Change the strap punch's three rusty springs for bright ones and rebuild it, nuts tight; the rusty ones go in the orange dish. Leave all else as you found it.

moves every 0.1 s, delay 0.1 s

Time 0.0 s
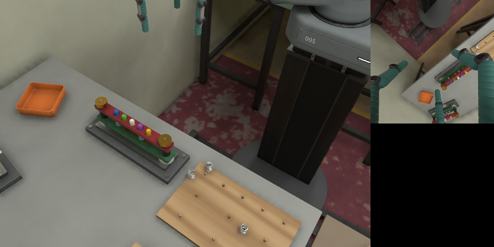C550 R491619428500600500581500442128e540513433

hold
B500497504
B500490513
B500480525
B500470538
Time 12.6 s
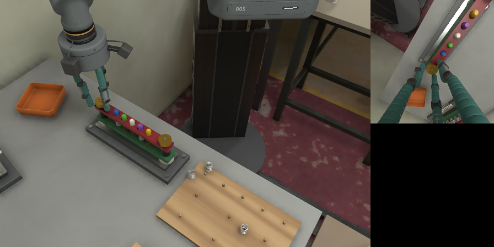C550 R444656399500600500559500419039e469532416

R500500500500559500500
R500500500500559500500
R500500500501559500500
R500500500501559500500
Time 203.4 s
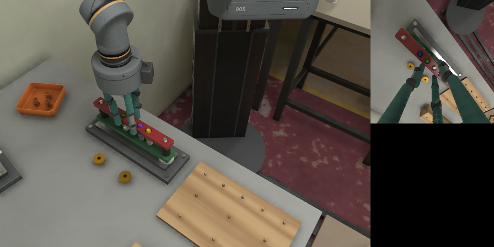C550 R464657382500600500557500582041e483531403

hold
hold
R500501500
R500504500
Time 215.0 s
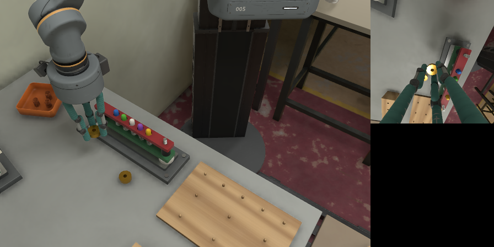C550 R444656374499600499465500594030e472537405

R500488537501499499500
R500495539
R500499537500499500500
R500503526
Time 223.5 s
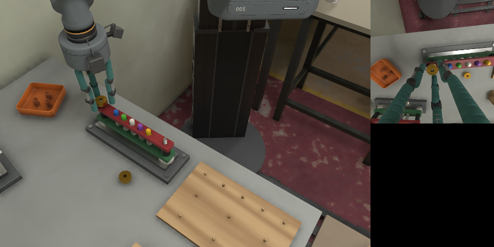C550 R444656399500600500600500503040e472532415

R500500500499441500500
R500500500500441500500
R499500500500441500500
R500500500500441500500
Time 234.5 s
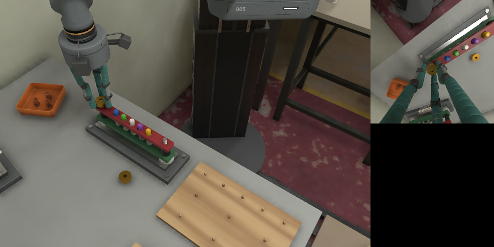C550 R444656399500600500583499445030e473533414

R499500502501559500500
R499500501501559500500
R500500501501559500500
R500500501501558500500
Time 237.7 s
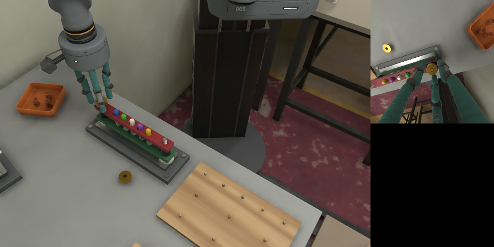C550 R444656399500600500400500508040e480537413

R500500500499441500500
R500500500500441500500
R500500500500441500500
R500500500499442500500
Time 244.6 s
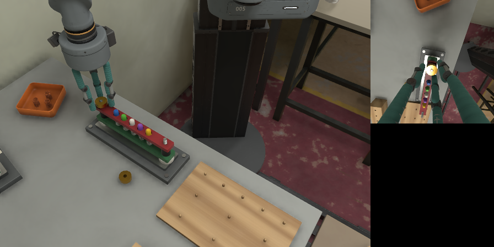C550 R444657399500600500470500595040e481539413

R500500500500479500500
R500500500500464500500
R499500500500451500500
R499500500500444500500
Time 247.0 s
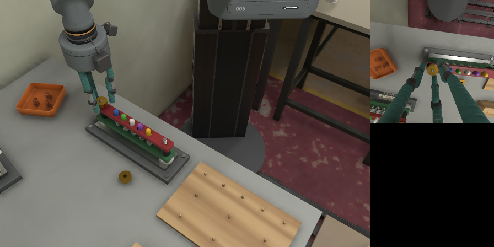C550 R444657399500600500594500535040e471532415

R500500500500440500500
R500500500500441500500
R500500500500441500500
R500500500500447500500
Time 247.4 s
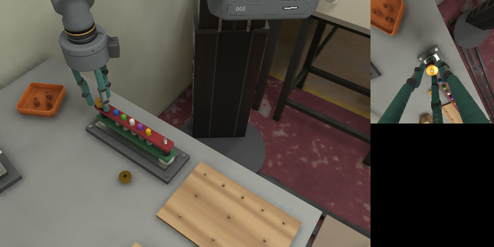C550 R444657399500600500531500595040e470532416

R500500500499458500500
R500500500499472499481
R500500500500485500500
R500500500500495500500
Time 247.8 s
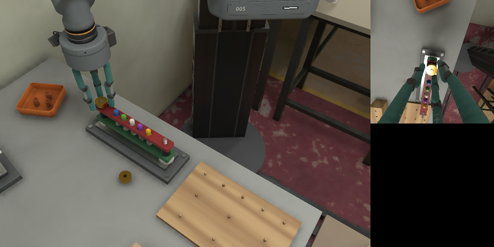C550 R444657399500600500467500594039e468532417

R500500500500499500500
hold
hold
hold
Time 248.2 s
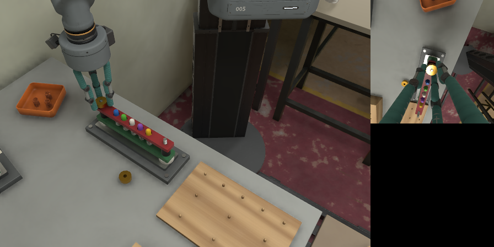C550 R444657399500600500462500593031e468532417

R500500501
hold
hold
R500500502500518500500
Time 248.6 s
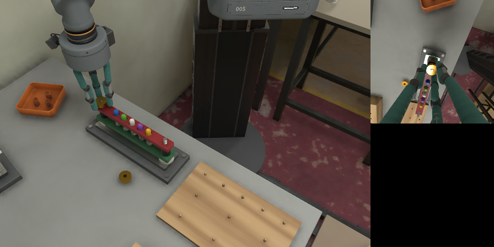C550 R444657399500600500463500593030e469532417

R500500502500538500500
R500500501501551500500
R500500501501557500500
R500500501500559500500
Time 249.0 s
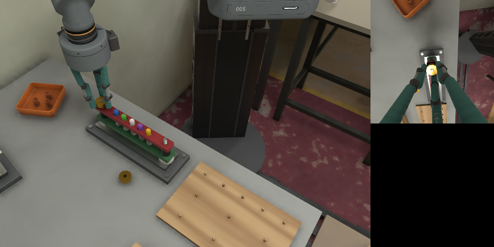C550 R444657399500600500498500600030e469532416

R500500501500559500500
R499500502500559500500
R499500502500559500500
R499500502500559500500
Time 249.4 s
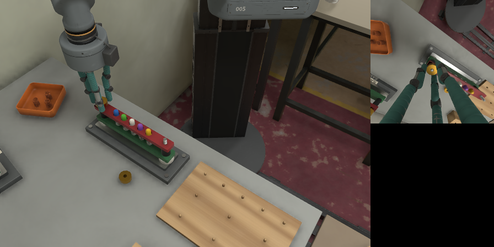C550 R444657399500600500583500556030e471532415

R499500502500559500500
R499500502500560499500
R499500502500559499500
R499500502501559500500
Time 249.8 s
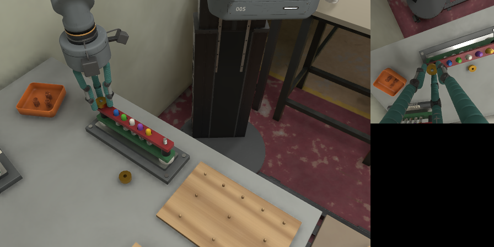C550 R444657399500600500595500469030e472533414

R499500502501559500500
R500500502501552500500
R500500502501543500500
R500500502501526500500
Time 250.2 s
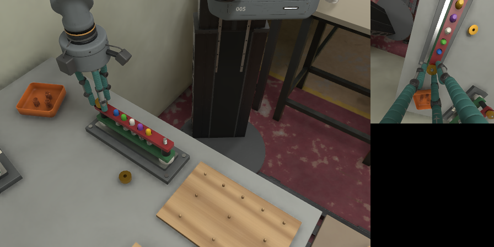C550 R444657399500600500540500408029e474534414

hold
hold
hold
R500500502501519500500
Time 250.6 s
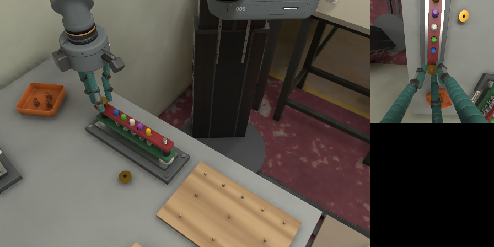C550 R444657399500600500517500402029e475534413

R500500502501539500500
R500500502501548499500
R500500502500552499500
R500500502500551500500
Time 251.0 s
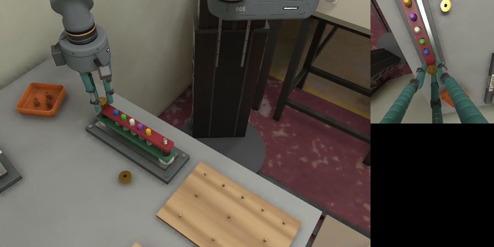C550 R444657399500600500471500404029e476535413

R500500501501545500500
R500500501501528500500
R500500501500512500500
hold
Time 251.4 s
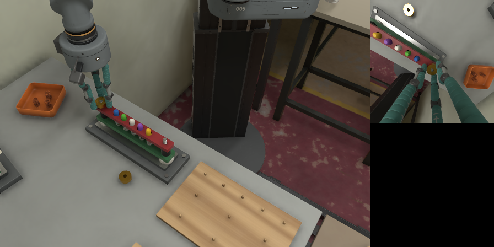C550 R444657399500600500423500436030e478536413

hold
R500500501500503500515
hold
hold
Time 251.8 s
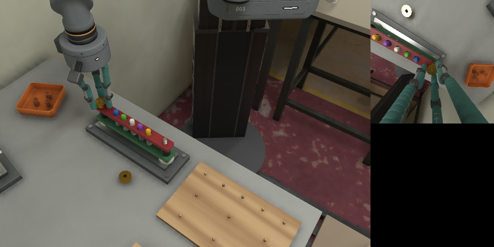C550 R444657399500600500422500438030e478536413

hold
hold
hold
hold
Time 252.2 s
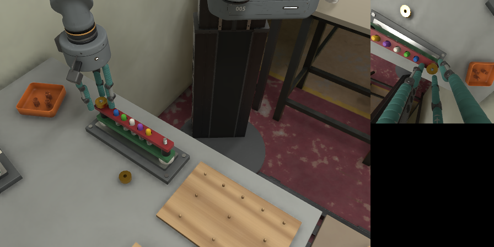C550 R444657399500600500420500440045e478536413

hold
R500492500
R500485499500498500500
R502484494500490500500
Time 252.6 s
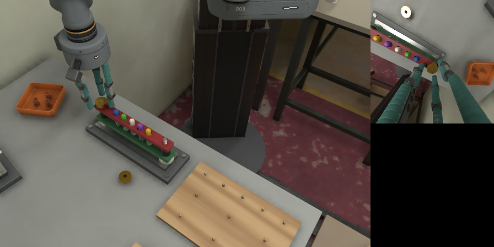C550 R444655399500600500420500439045e478535413

R506487486500479499500
R510493475500466500500
R513498466500457500500
R516500461500453500500
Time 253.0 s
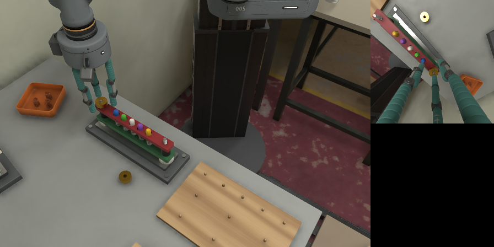C550 R447650391500600500450500413045e482532411

R516500461500452500500
R516500461499452500500
R516501461499451499500
R515505463499452499500
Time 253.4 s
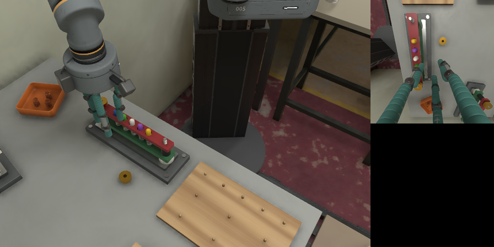C550 R453650376500600500512500401045e486534401

R514512465499451500500
R511523471499452500500
R508532478499451500500
R504536487499453500500
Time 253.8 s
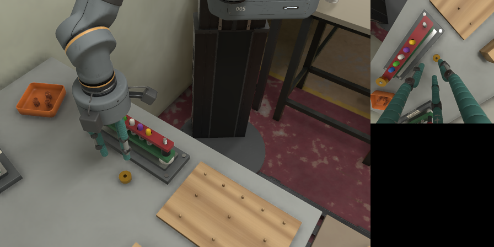C550 R460655361500600501575500434045e488540392

R502535493499458500500
R501528498499468500500
R500518500499478500500
R500508500499489500500
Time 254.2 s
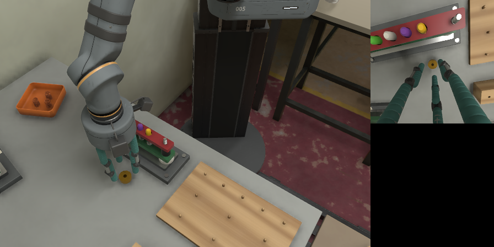C550 R461671357500600501600500495045e484550385

hold
R500500500
hold
R500501500
R500505501
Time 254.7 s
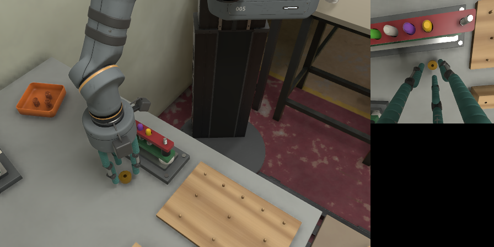C550 R461672357500600500600500500045e483551385

R501510501
R501511501
R500510500
R500509500
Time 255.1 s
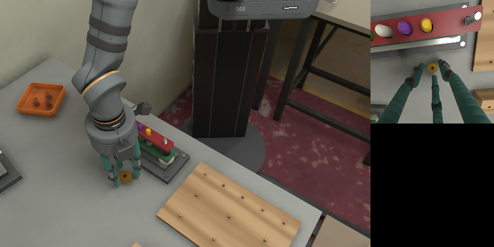C550 R461676357500600500600500500045e483553384

R500508500
R500506500
hold
R500501500
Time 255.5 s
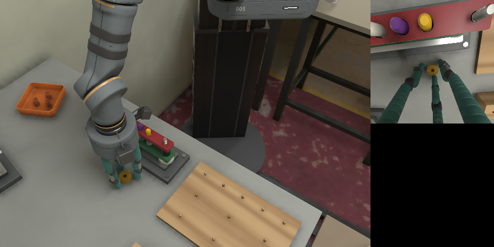C550 R461679357500600500600500500045e482556383

R500500500500500500476
hold
hold
hold
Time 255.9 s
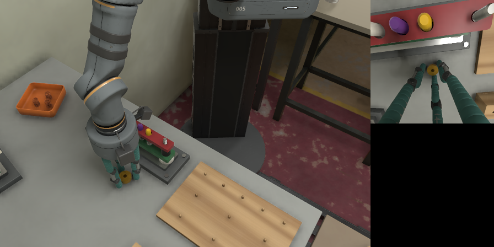C550 R461679357500600500600500500033e482556383

hold
hold
hold
hold
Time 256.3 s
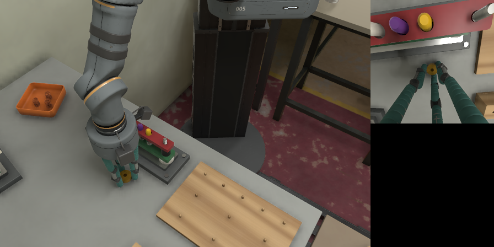C550 R461679357500600500600500500030e482556383

hold
hold
R500493500500494500500
R500485500500486500500
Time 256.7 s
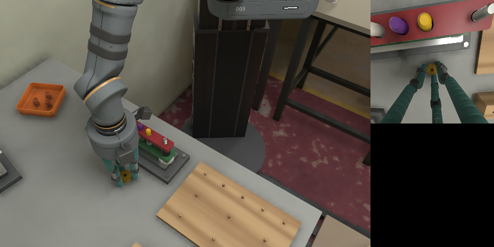C550 R461679357500600500600500501029e482556383

R501476501500473500500
R502469501500461500500
R503466502500455500500
R505465502500453499500
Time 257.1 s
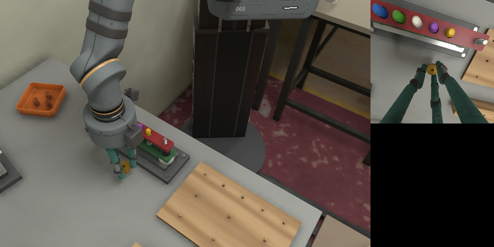C550 R462668357500600500589501546029e484548386

R508466503501452499500
R511467505501451500500
R517471508500451500500
R523477510500452499500
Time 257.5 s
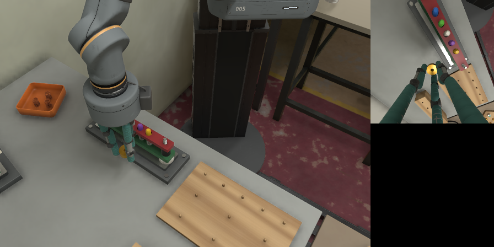C550 R466653359499600500535500594029e488537392

R528485513500452499500
R531493514500452500500
R532498514500453500500
R530500513501456500500
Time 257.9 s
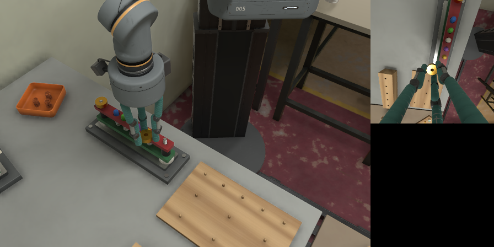C550 R478647365500600499464501593029e495528398

R521503509501466499500
R512506505500478499500
R505505503500489499500
hold
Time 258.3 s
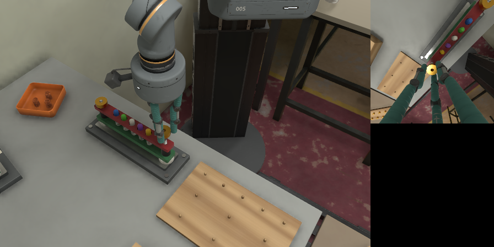C550 R486649368500600500428500570029e499526400

hold
hold
hold
R500505499
R500510498
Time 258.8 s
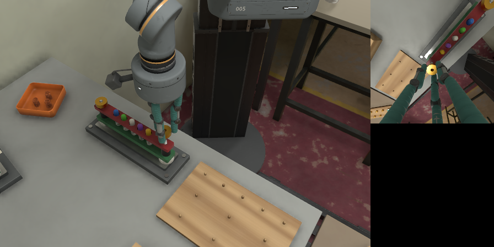C550 R486649368500600500426500568029e499526400

R500511498
R499508499
hold
R500501501
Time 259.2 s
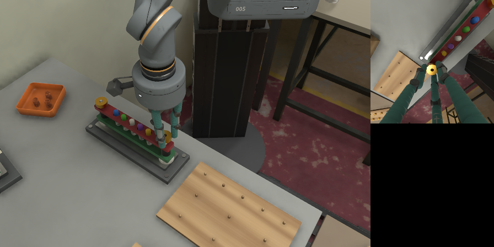C550 R486653368500600500426500568029e498529397

hold
hold
R500501500
R500504500
